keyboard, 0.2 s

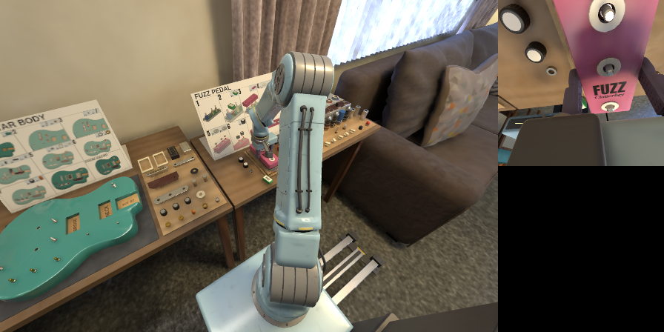R 45 592 616, -1 100 -1, 84 1 54, 57. Camera 1446, 0 73 68, 100 0 0

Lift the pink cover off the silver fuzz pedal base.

> r20 w1 x9
